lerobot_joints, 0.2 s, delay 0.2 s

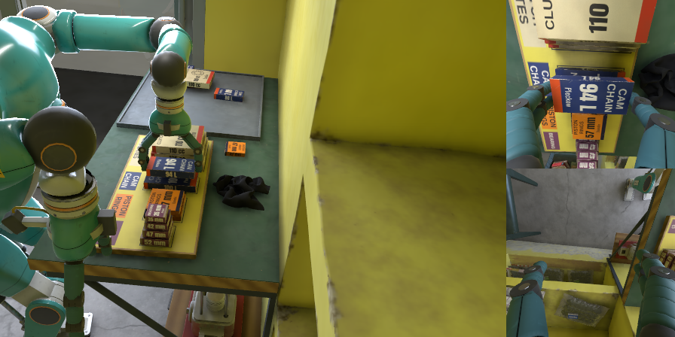R joints 131 127 -90 110 105 -102 -79, 340 -523 164, 0 -1 -100, 0 100 -1, 126, tips 0 -75 146, 12 74 147, -12 74 147. L joints 118 25 -69 91 -88 96 85, 431 -95 72, 0 0 -100, 99 -12 0, 104, tips 0 62 146, 12 -59 147, -12 -59 147. Torso joints 377. Base. Camera 480 -931 654, 14 81 -57, 99 -11 9
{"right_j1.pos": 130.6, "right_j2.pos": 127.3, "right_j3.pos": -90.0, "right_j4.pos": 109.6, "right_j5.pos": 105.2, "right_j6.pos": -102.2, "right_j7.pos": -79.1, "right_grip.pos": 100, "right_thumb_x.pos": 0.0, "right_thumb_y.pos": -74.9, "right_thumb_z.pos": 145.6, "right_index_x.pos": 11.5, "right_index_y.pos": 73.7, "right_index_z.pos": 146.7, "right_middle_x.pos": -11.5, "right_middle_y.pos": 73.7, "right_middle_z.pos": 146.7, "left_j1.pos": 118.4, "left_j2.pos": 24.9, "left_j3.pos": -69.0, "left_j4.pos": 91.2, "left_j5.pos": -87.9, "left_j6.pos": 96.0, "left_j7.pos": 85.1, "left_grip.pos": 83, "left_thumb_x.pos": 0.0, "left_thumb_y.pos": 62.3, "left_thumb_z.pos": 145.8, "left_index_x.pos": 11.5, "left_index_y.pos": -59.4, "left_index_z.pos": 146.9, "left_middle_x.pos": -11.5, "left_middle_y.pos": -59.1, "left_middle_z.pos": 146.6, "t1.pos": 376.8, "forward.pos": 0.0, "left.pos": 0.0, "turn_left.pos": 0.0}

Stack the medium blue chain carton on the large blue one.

{"right_j1.pos": 130.6, "right_j2.pos": 127.2, "right_j3.pos": -90.0, "right_j4.pos": 109.6, "right_j5.pos": 105.2, "right_j6.pos": -102.2, "right_j7.pos": -79.1, "right_grip.pos": 100, "right_thumb_x.pos": 0.0, "right_thumb_y.pos": -74.9, "right_thumb_z.pos": 145.6, "right_index_x.pos": 11.5, "right_index_y.pos": 73.6, "right_index_z.pos": 146.8, "right_middle_x.pos": -11.5, "right_middle_y.pos": 73.6, "right_middle_z.pos": 146.8, "left_j1.pos": 117.4, "left_j2.pos": 25.0, "left_j3.pos": -69.7, "left_j4.pos": 91.8, "left_j5.pos": -88.8, "left_j6.pos": 95.2, "left_j7.pos": 85.0, "left_grip.pos": 71, "left_thumb_x.pos": 0.0, "left_thumb_y.pos": 42.6, "left_thumb_z.pos": 147.3, "left_index_x.pos": 11.5, "left_index_y.pos": -44.1, "left_index_z.pos": 148.0, "left_middle_x.pos": -11.5, "left_middle_y.pos": -42.7, "left_middle_z.pos": 147.7, "t1.pos": 376.7, "forward.pos": 0.1, "left.pos": 0.2, "turn_left.pos": 0.0}
